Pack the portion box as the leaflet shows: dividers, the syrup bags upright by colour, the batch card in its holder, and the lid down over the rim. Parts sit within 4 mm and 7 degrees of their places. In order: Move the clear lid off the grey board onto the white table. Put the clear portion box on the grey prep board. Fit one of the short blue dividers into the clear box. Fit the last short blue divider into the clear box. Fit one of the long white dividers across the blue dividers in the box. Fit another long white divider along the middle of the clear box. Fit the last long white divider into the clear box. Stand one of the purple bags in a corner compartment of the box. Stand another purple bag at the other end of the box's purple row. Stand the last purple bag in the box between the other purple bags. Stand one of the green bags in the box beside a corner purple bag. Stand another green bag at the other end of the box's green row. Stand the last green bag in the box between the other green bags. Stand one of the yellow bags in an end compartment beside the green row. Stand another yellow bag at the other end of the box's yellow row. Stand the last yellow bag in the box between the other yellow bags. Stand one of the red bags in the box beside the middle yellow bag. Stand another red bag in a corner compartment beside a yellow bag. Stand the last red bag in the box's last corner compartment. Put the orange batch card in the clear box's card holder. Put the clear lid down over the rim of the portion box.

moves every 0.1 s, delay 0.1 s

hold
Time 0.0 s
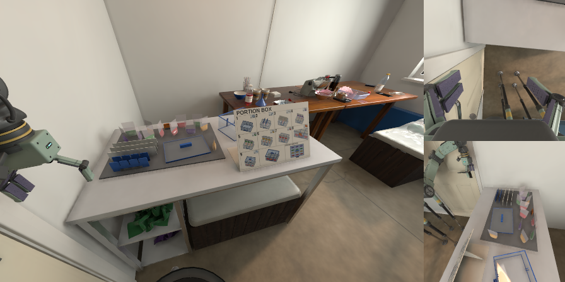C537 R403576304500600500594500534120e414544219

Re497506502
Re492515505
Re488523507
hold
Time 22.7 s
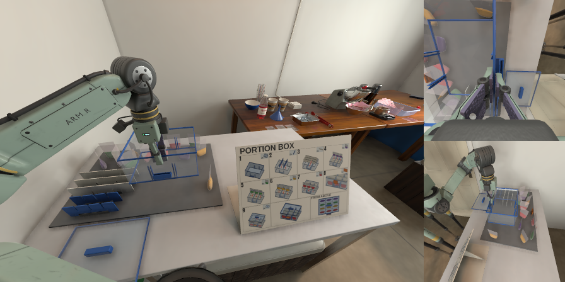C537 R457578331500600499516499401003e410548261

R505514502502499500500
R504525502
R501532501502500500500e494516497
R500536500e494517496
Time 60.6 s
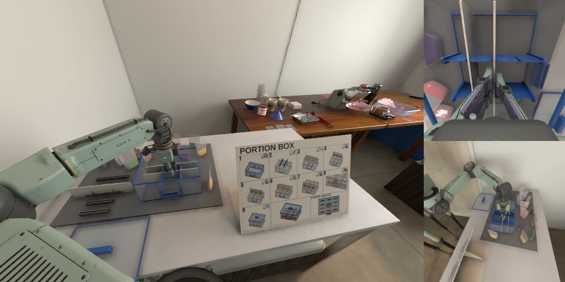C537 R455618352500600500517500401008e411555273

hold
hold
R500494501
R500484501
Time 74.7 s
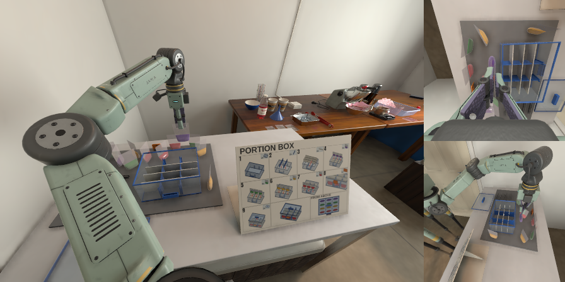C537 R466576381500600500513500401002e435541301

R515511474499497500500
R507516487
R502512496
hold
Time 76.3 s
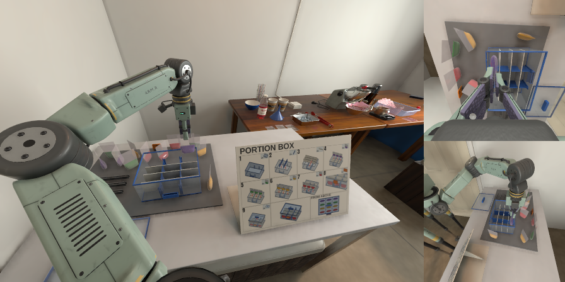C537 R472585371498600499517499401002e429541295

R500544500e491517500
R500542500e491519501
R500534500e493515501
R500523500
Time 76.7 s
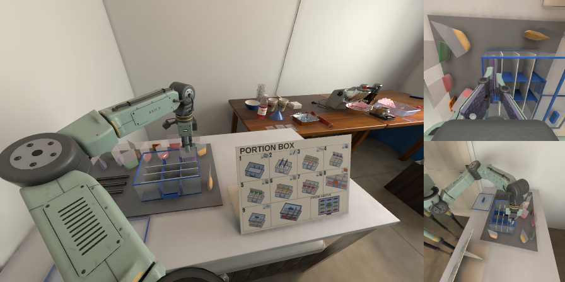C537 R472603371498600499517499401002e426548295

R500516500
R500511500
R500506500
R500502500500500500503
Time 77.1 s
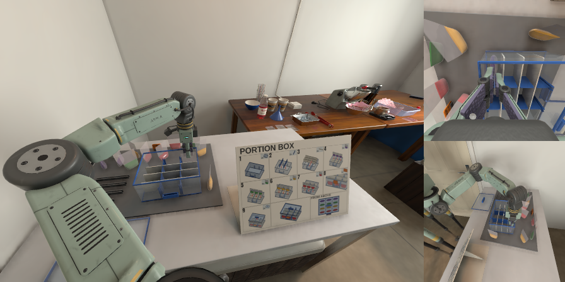C537 R472609371498600499517499401002e424552296

hold
hold
hold
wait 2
R501500500501500499500
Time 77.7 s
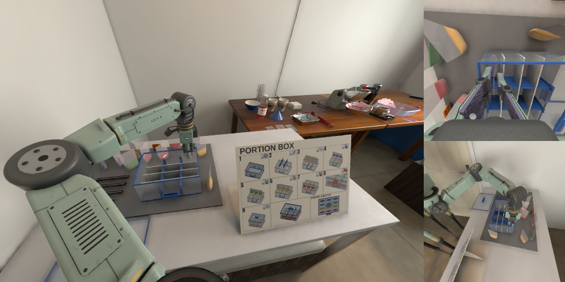C537 R472610371498600499517499401008e424552296

R502500501501500498500
hold
hold
hold
R500500500500500500503
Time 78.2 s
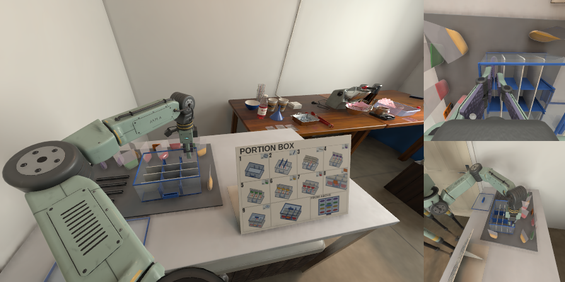C537 R472610371500600500517500401008e424553295

R500500500500500500503
R500500500500500500503
R500500501500500500496
hold
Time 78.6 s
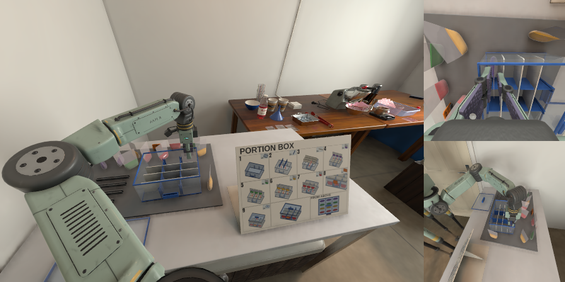C537 R472609371500600500517500401011e424552295

hold
hold
hold
hold
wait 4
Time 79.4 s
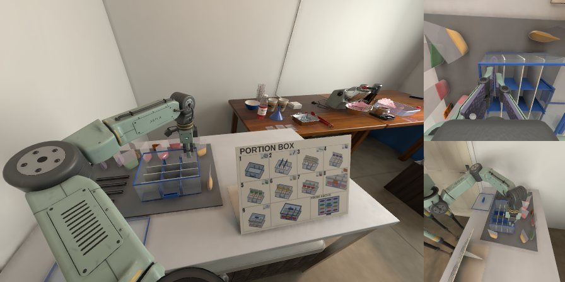C537 R472609372500600500517500401002e424553296

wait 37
R499499499
R498496499
R498497499
R499501500
R500504500
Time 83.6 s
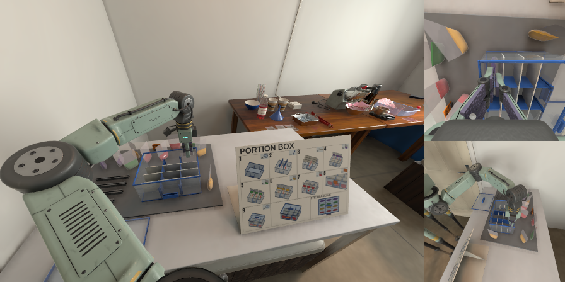C537 R472609371500600500517500401002e424552295

hold
R500500500500500500503
hold
R500500500
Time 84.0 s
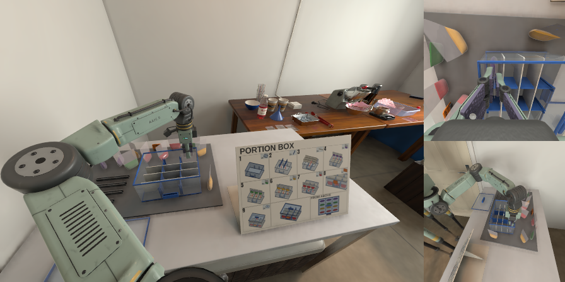C537 R472609371500600500517500401006e424553295

hold
hold
hold
hold
R500493500
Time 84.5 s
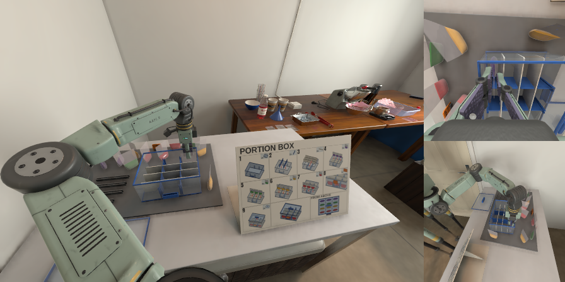C537 R472609371500600500517500401008e423553295

R500485500e503491498
R500474500e505486498
R500468500e505485497
R500472500e505488499
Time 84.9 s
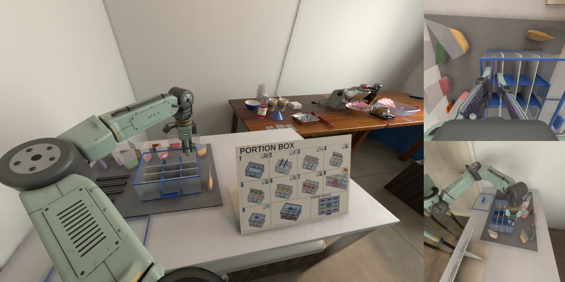C537 R472603371500600500517500401008e425549294

R500480500e504491499
R500490500
hold
hold
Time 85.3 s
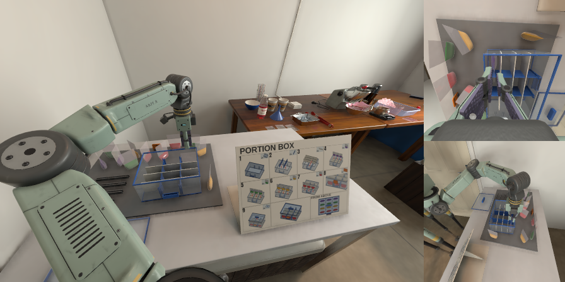C537 R472594371500600500517500401008e426545294

hold
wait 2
B501504500
B503511500
B506519499
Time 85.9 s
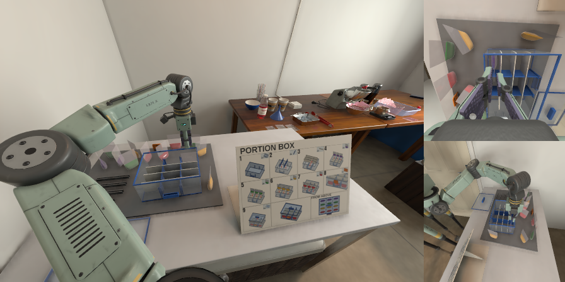C537 R472594371500600500517500401008e426545294

B509526499
B511531499
B513536498
B514539498
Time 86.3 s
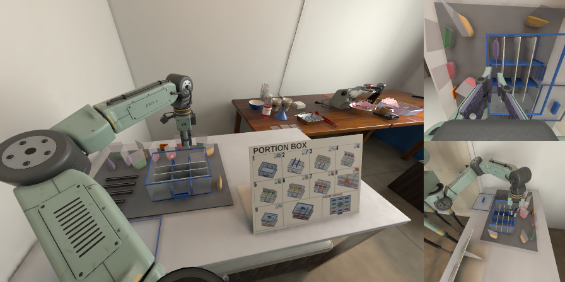C537 R472594371500600500517500401008e428545294

B514540498
B514540499
B513538499
B512535499
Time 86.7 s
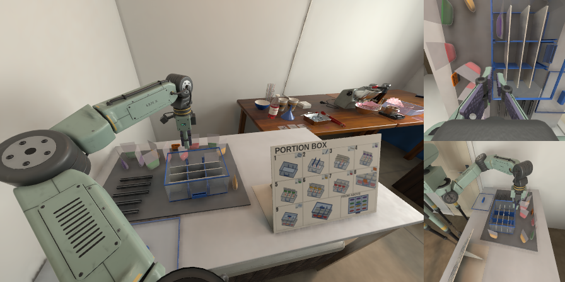C537 R472594371500600500517500401008e429545294

B510529499
B508523499
B506516499
B503509499
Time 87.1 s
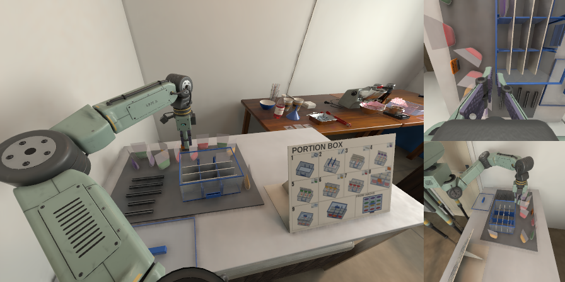C537 R472594371500600500517500401008e427545294

hold
hold
hold
hold
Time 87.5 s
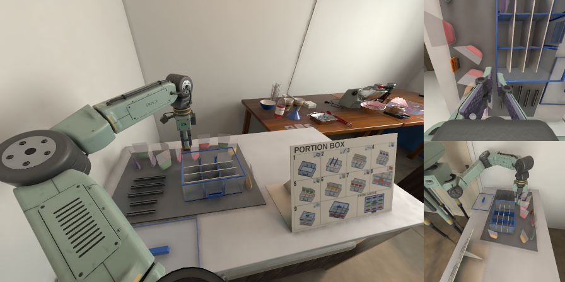C537 R472594371500600500517500401008e426545294

hold
R491500500500504500512
R480500500500508500500
R467500501500513500500
R458500501500517500500e488508488
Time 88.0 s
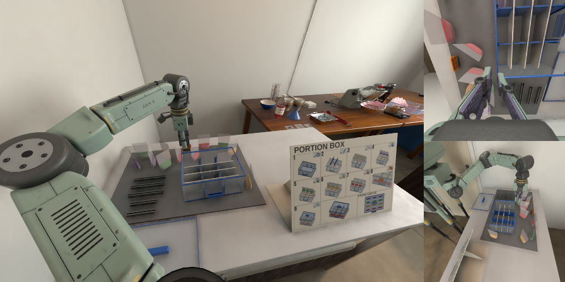C537 R468594371500600500511500401014e425547293

R452500502500519500500e488507487
R451500501500520500500e489508488
R452501501500520500500e491508490
R451501501500520500500e492508492
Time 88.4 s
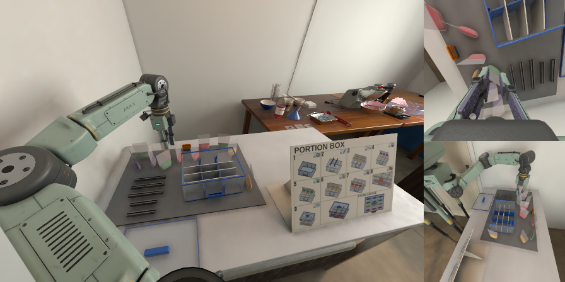C537 R449594372500600500484500401020e420550288

R451500501500520501500e494507494
R451500501500520501500e495507495
R451500502500520501500e497506498
R452500502500520500500e498506499
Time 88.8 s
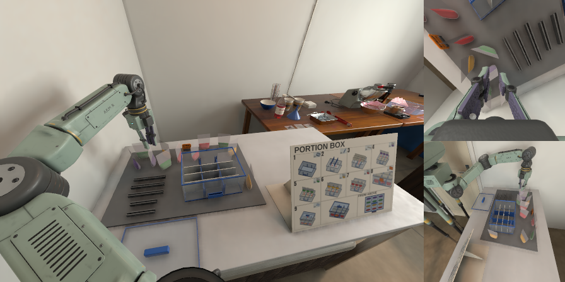C537 R428594372500600500456500410020e417554285

R453502501501520500500e498506501
R458506501501518501500e499505502
R471512501500512501500
R486516501500506501500
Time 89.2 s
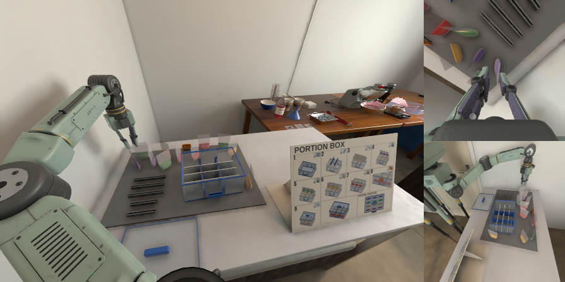C537 R408595373501600500433501426020e416556286

R495512501
R499505501
hold
hold
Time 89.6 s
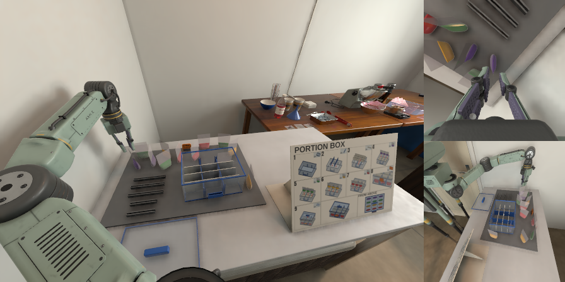C537 R404600373500600500429500430020e416559286

hold
hold
R501509500500499500500
R501520501500498500500
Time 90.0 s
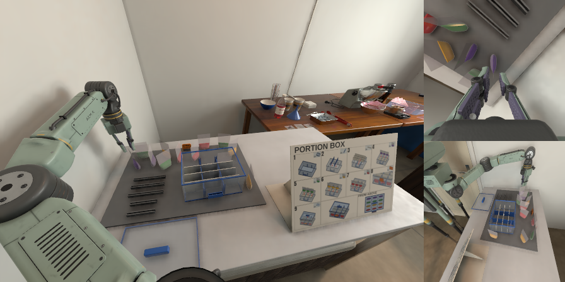C537 R404600373500600500429500429020e416559286

R501525501500498500500
R501523501
R501514500500499500500
hold
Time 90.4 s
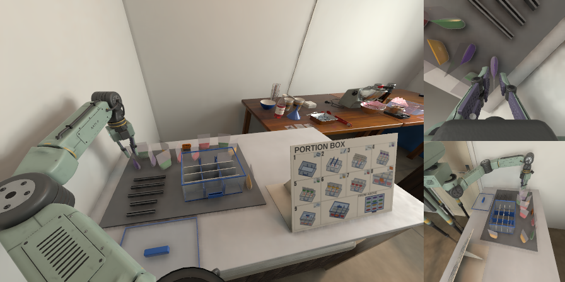C537 R405610374500600500431500428020e414564285

R500500500
R500500500500500500486
hold
hold
hold
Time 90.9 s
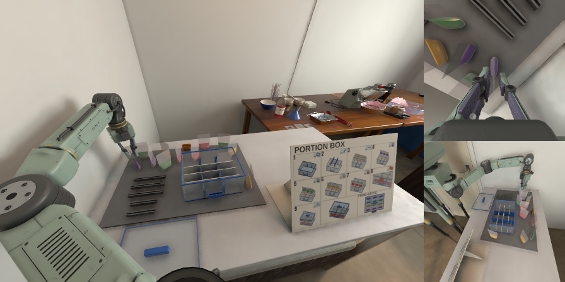C537 R405610374500600500431500427015e414564285

hold
hold
hold
hold
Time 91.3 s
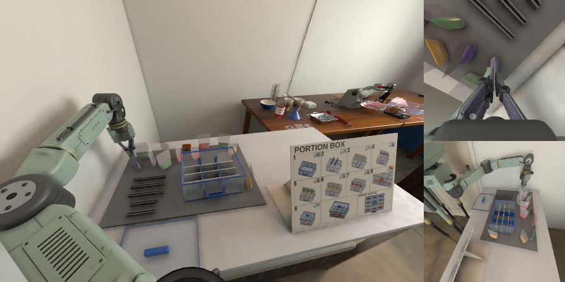C537 R405610374500600500431500427002e414564285

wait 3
R500492500e502491500
R500483500500498500500
R500470500500494500500
R500460500500489500500
